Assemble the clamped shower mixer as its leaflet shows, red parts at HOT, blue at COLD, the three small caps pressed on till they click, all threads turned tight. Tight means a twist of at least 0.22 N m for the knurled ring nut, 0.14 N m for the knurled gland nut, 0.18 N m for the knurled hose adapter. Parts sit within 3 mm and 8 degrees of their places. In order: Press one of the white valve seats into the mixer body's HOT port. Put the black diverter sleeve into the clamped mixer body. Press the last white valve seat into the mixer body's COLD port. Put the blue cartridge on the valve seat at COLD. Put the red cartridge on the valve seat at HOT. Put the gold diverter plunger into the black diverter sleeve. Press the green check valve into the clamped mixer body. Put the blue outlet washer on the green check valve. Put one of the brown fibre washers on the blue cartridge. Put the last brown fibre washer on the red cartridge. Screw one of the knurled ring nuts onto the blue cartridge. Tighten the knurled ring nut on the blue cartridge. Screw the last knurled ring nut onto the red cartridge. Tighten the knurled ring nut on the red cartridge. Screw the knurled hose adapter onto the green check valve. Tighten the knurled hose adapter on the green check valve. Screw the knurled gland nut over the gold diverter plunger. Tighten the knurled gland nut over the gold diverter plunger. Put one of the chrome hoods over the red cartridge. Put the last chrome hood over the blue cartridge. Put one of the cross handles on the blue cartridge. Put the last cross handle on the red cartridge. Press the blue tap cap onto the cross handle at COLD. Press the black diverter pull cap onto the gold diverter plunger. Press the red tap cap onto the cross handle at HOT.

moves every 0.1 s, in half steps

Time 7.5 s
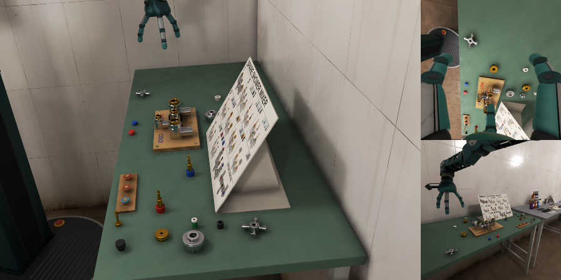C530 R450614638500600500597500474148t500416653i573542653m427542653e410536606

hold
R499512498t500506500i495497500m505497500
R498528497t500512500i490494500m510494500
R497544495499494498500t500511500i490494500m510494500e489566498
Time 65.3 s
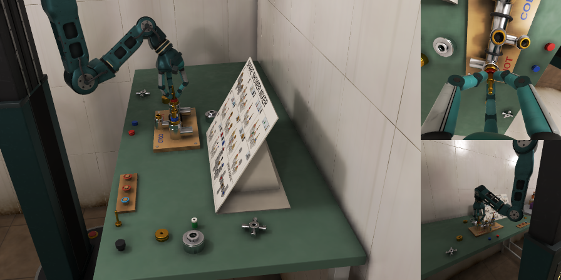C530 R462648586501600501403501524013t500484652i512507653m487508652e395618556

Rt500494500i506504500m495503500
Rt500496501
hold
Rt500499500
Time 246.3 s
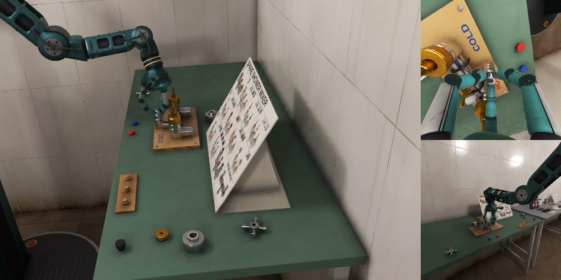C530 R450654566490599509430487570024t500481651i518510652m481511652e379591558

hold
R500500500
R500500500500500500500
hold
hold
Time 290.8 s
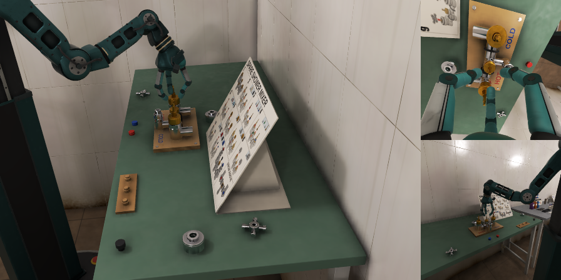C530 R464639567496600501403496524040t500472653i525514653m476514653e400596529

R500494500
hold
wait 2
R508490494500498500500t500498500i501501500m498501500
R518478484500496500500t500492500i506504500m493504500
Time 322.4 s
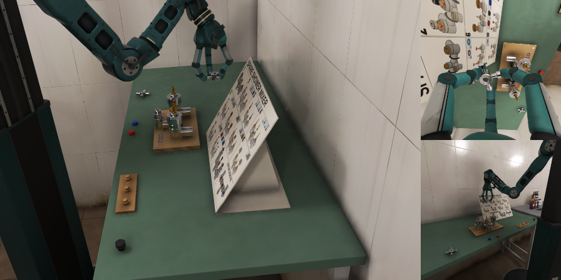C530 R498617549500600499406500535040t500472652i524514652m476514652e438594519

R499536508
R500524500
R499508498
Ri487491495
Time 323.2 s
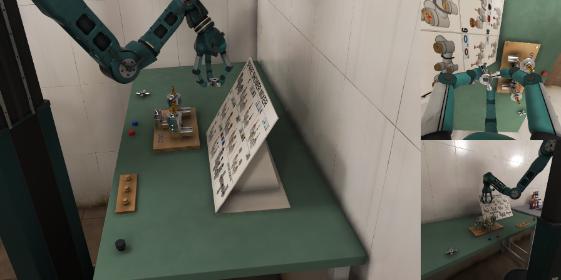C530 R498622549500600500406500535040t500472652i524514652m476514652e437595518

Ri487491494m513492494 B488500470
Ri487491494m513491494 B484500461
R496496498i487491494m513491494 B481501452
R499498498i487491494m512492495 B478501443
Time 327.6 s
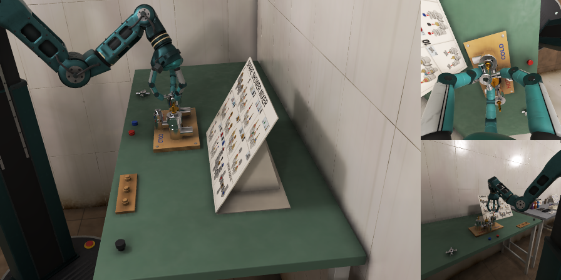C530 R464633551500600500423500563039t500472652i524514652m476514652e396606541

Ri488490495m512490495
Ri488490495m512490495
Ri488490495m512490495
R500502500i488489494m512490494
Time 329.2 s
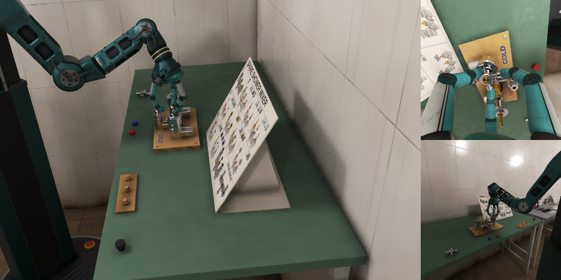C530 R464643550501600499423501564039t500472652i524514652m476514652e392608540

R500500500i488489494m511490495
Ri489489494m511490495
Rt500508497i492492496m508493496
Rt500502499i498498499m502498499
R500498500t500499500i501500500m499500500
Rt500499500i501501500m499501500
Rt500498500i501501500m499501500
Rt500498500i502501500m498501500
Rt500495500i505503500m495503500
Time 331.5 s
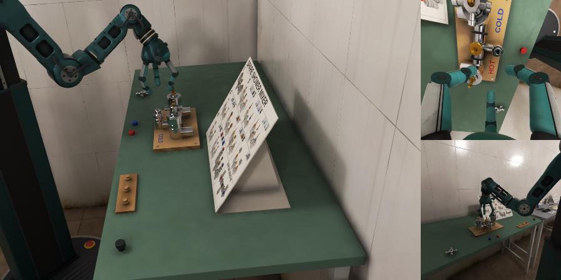C530 R451637579500600499403501524060t500462653i533519653m467519653e386608549

R449532612501450502500
R450540609501452502500
R450544609502452499500
R451544611502454499500
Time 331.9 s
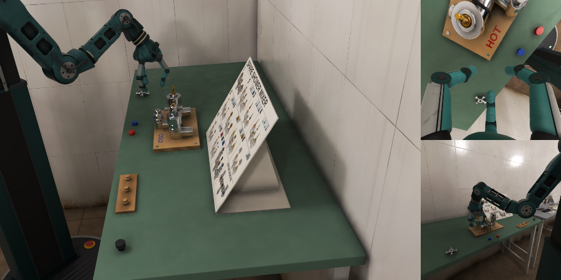C530 R440645603500600499401500487060t500462653i533519653m467519653e381608555

R453544610503456500500
R453544610503456500500
R453544607503458500500
R456538600503462500500
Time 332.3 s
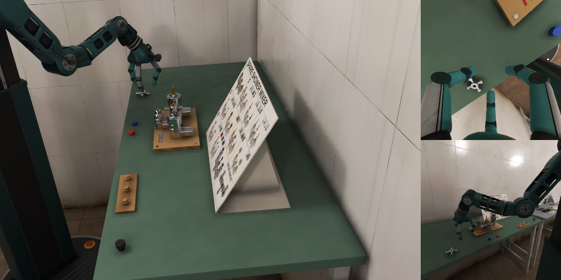C530 R430655627500600499410500456060t500462653i533519653m467519653e379605564

R461534587503468500500
R470526565503476500500
R482518544503484500500
R493508522502492499500
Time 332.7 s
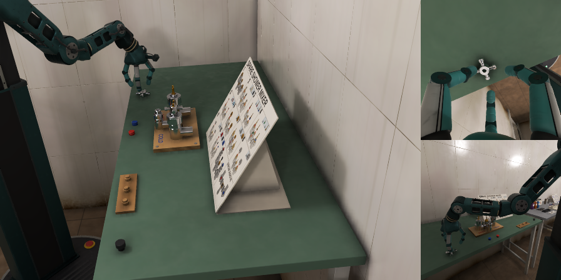C530 R423660642500600499421499439060t500462653i533519653m467519653e379599573

R499502506
hold
hold
R502514499
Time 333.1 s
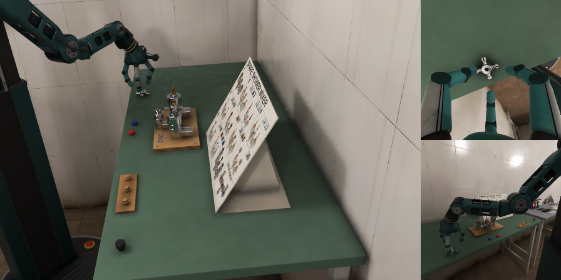C530 R422661643500600500421500438060t500462653i533519653m467519653e379599573

R502530499501500502500
R500536500
R500536500
R500530500
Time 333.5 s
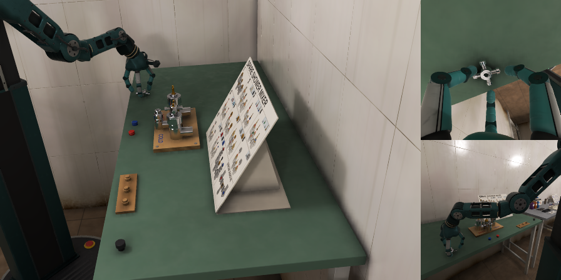C530 R423668643499600500421499438060t500462653i533519653m467519653e380598574

R500522500
hold
hold
hold
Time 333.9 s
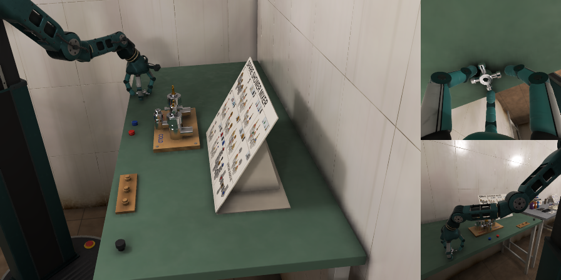C530 R423671643499600500421500438060t500462653i533519653m467519653e380597575

hold
Rt500505500i495497500m505497500
hold
Rt500505500
Rt500505500i495497500m505497500
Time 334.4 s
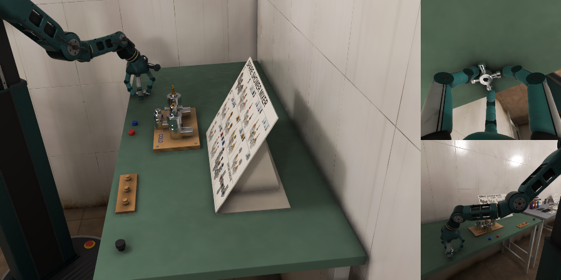C530 R423671643500600500421500438050t500466653i529517653m471517653e380597575

Rt500505500i495497500m505497500
Rt500505500i495497500
Rt500505500i495497500m505497500
Rt500503499i497498499m504498499
Rt500507497i491495496m509495496
Rt500511496i486492494m514492494
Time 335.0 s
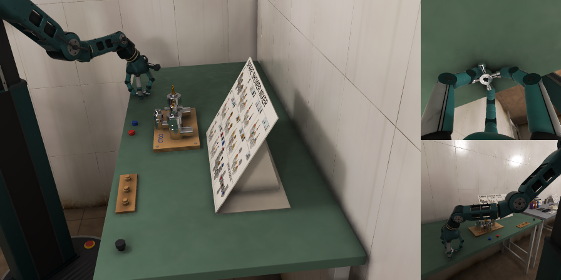C530 R423671643500600500421500438041t500471653i525514653m475514653e380597575

R502492499500502500500t500512495i486492493m514492493
R502478496i487492494m514492494
R510464486500510500500t500511496
R521452468500522500500
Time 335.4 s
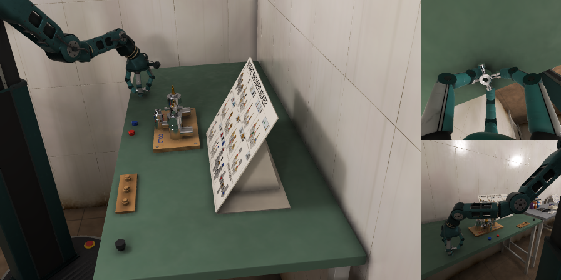C530 R424667642500600500419500441039t500471652i524514652m476514652e379599573

R535448448500534500500
R544450434500544500500
R550452428498550501500
R551454427498552501500
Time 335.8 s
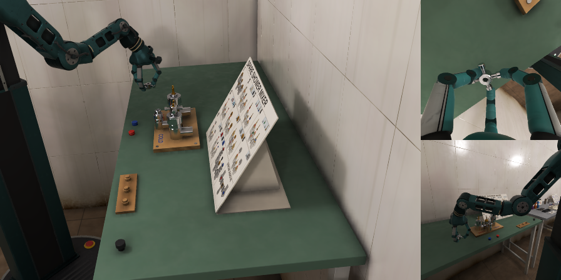C530 R432656629500600501405500468039t500471652i524514652m476514652e381602567

R552454429497550500500
R550454428497550500500
R550454428497552500500
R550454428498552501500
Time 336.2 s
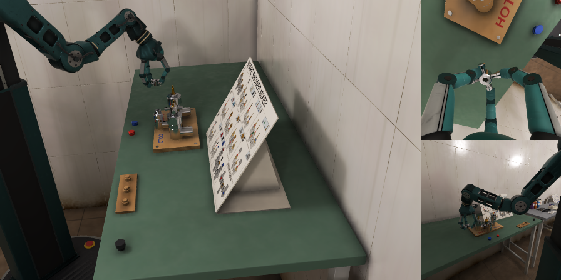C530 R443646613500600501400500506039t500471652i524514652m476514652e385603563

R551454430498552501500
R551454430499550498500
R549458431497550500500
R547466432498550501500
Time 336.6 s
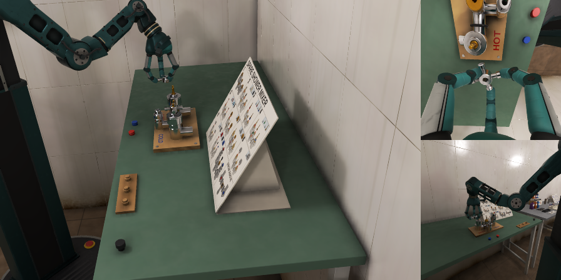C530 R454636598500600501410500543039t500471652i524514652m476514652e393600562

R542478441498542501500
R531490454497532500500
R519496472497520500500
R507500490500508500500
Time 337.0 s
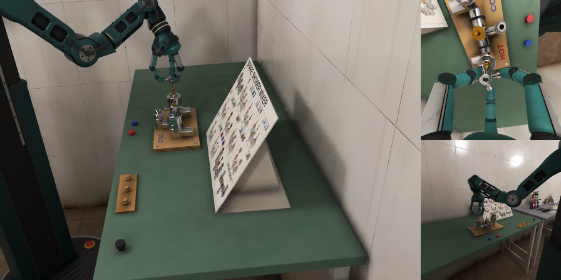C530 R461633588500600500423500564039t500471652i524514652m476514652e398597560

hold
hold
Ri488492495m513491495
R497500500499500498500i488492495m513491495
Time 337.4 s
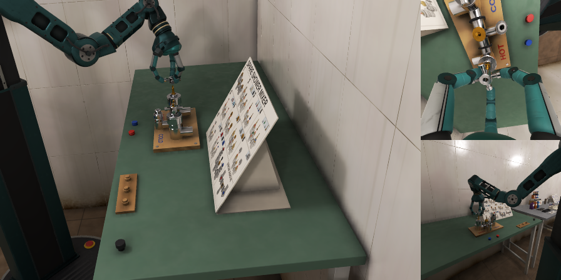C530 R461633588500600500424500565039t500471652i524514652m476514652e399597560

R497504500i488492495m513491495
R497508500500498497500i488492495m513491494
R498510501i488492495m513491494
R498512501i488492495m513491494
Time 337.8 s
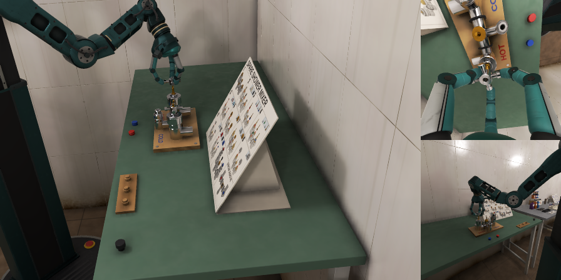C530 R461635588502600500423501564039t500471652i524514652m476514652e397598560

R499514498i488492495m513491494
R499520498i488492495m513491494
R500530500i488492495m513491494
R500530500i488492495m512491494
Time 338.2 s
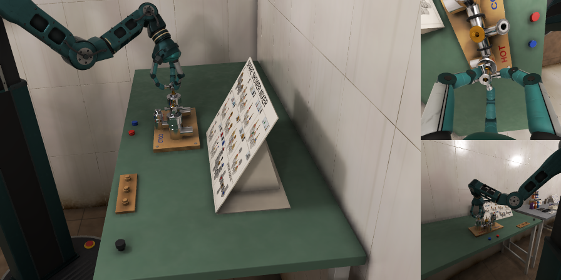C530 R460641588501600500423501564039t500471652i524514652m476514652e396599559

R500522500i488492495m512491494
R500512500i488492495m512491495
Ri488492495m512491495
Ri488492495m512491495
R499500498i488492495m512491495
Ri488492495m512491495
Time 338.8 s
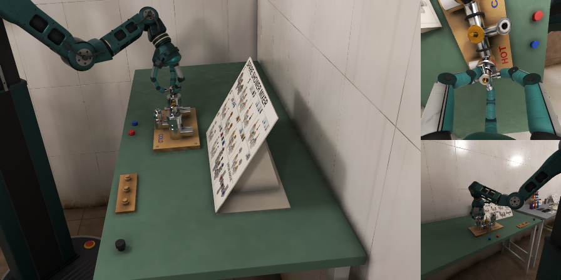C530 R460643588501600500423501564039t500471652i524514652m476514652e396600558

R500500500t500506498i494496498m506495498
R500498500t500499500i499500500m501500500
Ri501500500m499500500
Rt500499500i501501500m499501500
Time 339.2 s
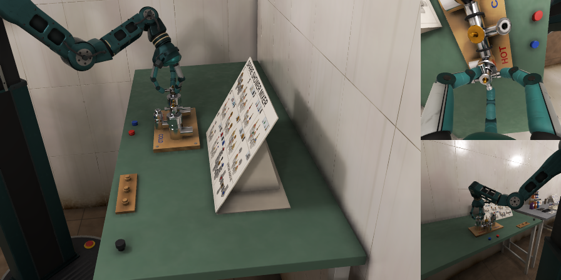C530 R460643588501600500423501564043t500469653i525515653m474515653e396600558

Rt500498500i502501500m498501500
Rt500497500i502501500m498501500
Rt500495500i504503500m496502500
Rt500497500
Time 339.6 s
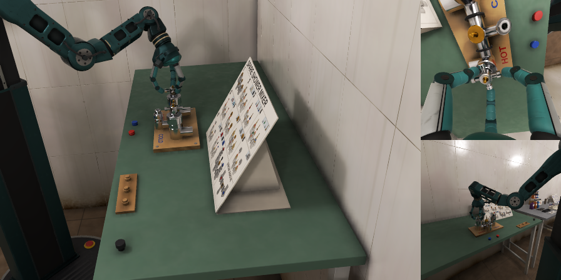C530 R460643588501600500423501564050t500465653i528516653m471517653e396600558

Ri503502500
hold
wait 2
R497482500500498500500
R489466498500494500500
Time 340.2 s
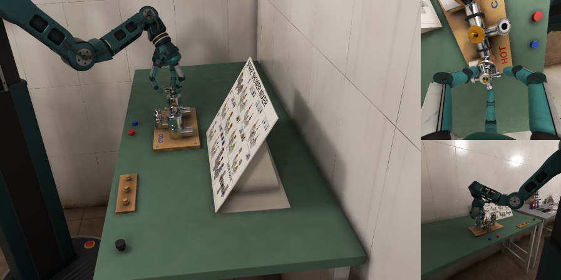C530 R460641588501600500423501563053t500465653i530518653m470517653e396600558

R468466493500482500500
R445480488498470501500
R425506484498460501500
R416532481498454501500
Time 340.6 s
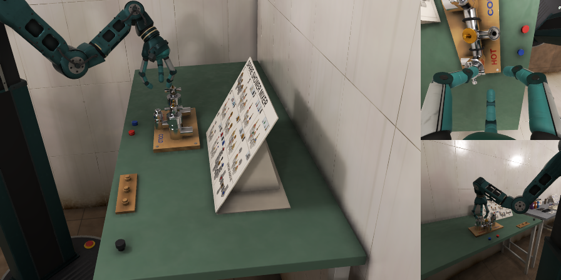C530 R450638586501600500412501547053t500465653i530518653m470517653e388606554

R418556482500454503500
R428574485501458502500
R436578486501462502500
R440572488500464500500
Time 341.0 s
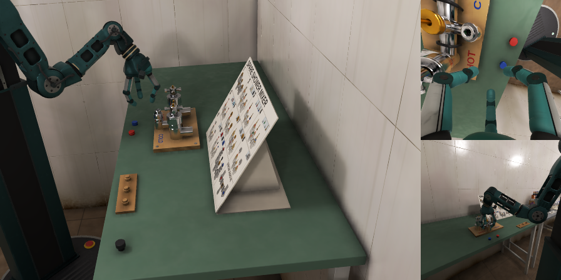C530 R433652582500600500401500516053t500465653i530518653m470517653e371615541

R454556491500472500500
R468540493500482500500
R483520497501490502500
R494506499
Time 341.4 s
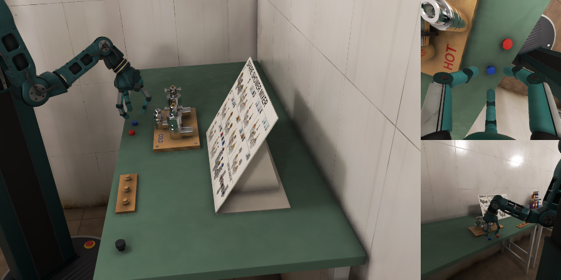C530 R426661581500600500400500500053t500465653i530518653m470517653e364617534

R502500499500500500500
hold
hold
R498514501
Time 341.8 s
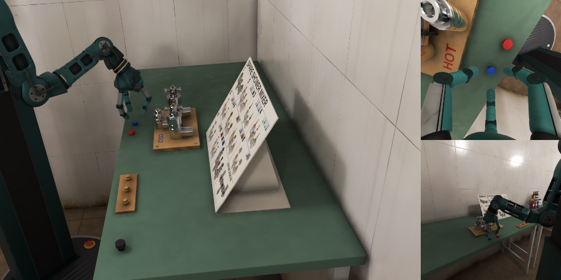C530 R426661580500600500400500500053t500465653i530518653m470517653e363617534

R497528502
R497536502
R501538502
R500532500
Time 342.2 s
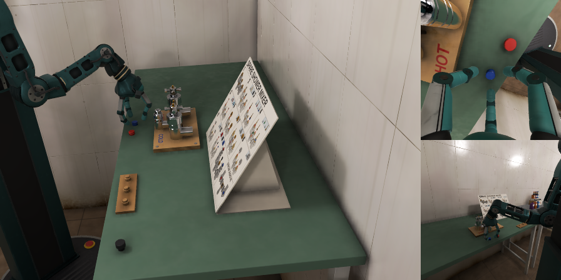C530 R426668581500600500400500500053t500465653i530518653m470517653e363617534

R500520500
R499510498
hold
R500500500
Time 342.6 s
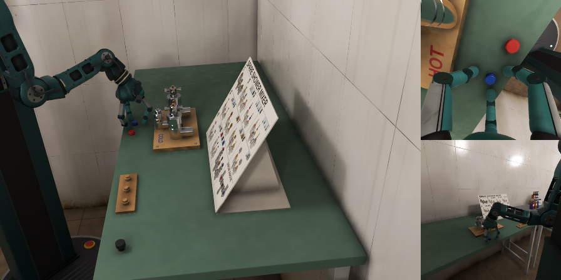C530 R426671581500600500400500500053t500465653i530518653m470517653e363617533

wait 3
Rt500505500i495497500m505497500
hold
Rt500505500i495497500m505497500
Rt500505500i495497500m505497500
